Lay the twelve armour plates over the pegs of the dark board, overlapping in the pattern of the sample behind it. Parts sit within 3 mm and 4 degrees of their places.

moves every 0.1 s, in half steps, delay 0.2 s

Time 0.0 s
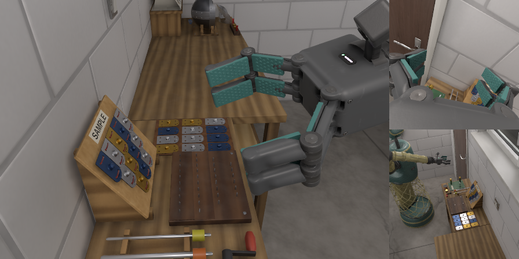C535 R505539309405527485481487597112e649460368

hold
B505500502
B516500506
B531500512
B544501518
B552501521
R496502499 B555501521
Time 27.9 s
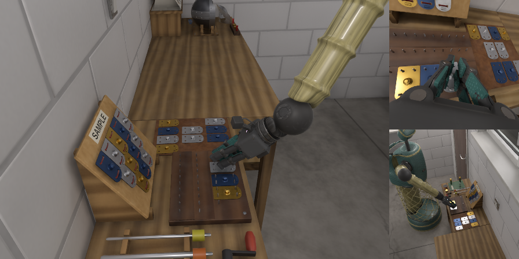C535 R514630404434571523533500594012e614488415

hold
hold
R500500500500502500528
hold
R499500498500500500500
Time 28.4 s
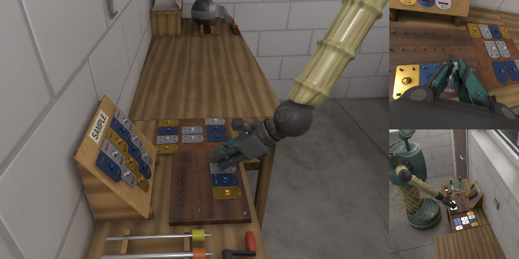C535 R515631404434571523533500594012e614489415

hold
R500492500
R500480500
R495468509
R487460523e506464479
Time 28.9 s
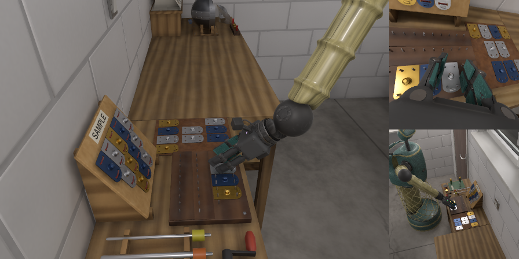C535 R515630404434571523533500594040e614488415

R473464548e503470482
R459478571e496490493
R452492590e491508503
R451498594e485518508
R451498594e483522509
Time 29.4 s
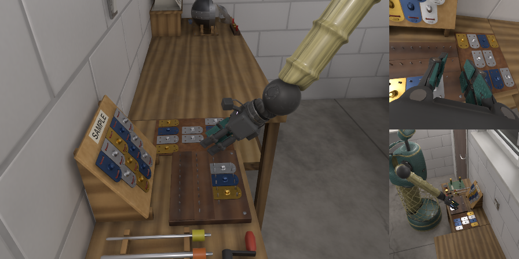C535 R508622416434571523533500594040e615482412

R452498590
R456504583
R464516569
R476524545
R487528521
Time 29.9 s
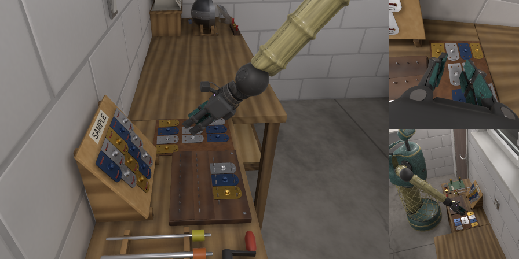C535 R495623440434572523533500594040e610488414

R496524505
R502516499
R501508498
hold
R499500498
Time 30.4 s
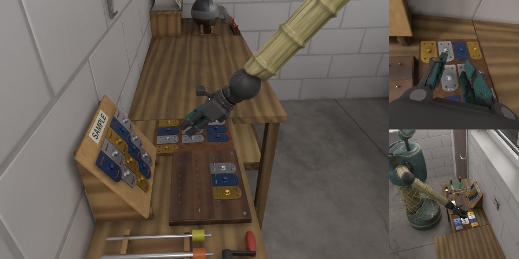C535 R493629445434571523533500594040e608496418

hold
hold
hold
R498508499
R499516498
R501520498
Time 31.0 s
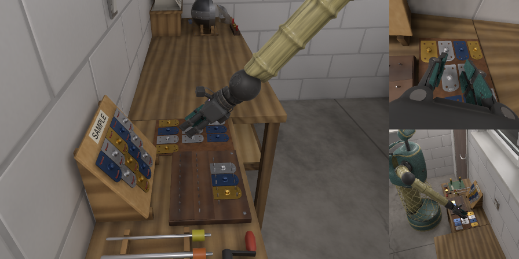C535 R493629445434571523533500594040e608496418

R500516500
R500512500
R500508500
hold
hold
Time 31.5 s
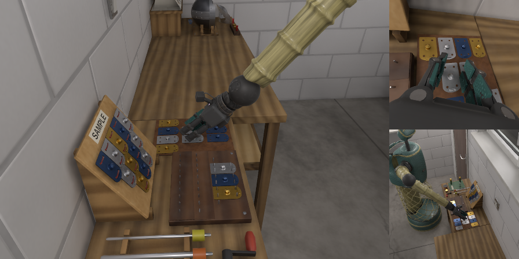C535 R493634445434571523533500594040e607500420

hold
R499500498500502500460
hold
R501500498500500500500
hold
